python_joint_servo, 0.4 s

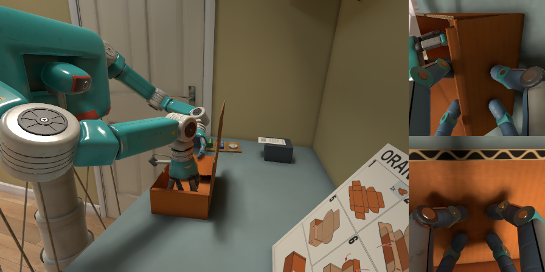R joints 58 12 -64 71 58 -81 17, 461 -4 17, 4 11 -99, 67 73 11, 32, tips 0 -22 122, 23 0 123, 0 23 123, -24 0 123. L joints 29 44 -41 88 106 -54 -31, 452 145 63, 7 -85 -53, -67 35 -65, 46, tips 0 29 123, 33 0 124, 0 -30 123, -29 0 122. Torso joints 494. Base. Camera 605 -529 373, -16 94 -30, 98 18 2
right.servo_j([1.019, 0.216, -1.113, 1.239, 1.005, -1.408, 0.290])
right.gripper.move(0.032)
right.move_thumb(0.000, -0.022, 0.122)
right.move_index(0.023, 0.000, 0.123)
right.move_middle(0.000, 0.023, 0.123)
right.move_ring(-0.024, 0.000, 0.123)
left.servo_j([0.512, 0.765, -0.711, 1.538, 1.846, -0.941, -0.545])
left.gripper.move(0.046)
left.move_thumb(0.000, 0.029, 0.123)
left.move_index(0.033, 0.000, 0.124)
left.move_middle(0.000, -0.030, 0.123)
left.move_ring(-0.029, 0.000, 0.122)
torso.move(0.494)
base.move(0.000, 0.000, 0.000)

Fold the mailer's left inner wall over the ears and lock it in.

right.servo_j([1.002, 0.216, -1.120, 1.227, 0.996, -1.383, 0.281])
right.gripper.move(0.046)
right.move_thumb(0.000, -0.036, 0.126)
right.move_index(0.024, 0.000, 0.123)
right.move_middle(0.000, 0.024, 0.123)
right.move_ring(-0.024, 0.000, 0.122)
left.servo_j([0.565, 0.822, -0.820, 1.648, 1.652, -0.845, -0.371])
left.gripper.move(0.039)
left.move_thumb(0.000, 0.022, 0.123)
left.move_index(0.031, 0.000, 0.124)
left.move_ring(-0.025, 0.000, 0.123)
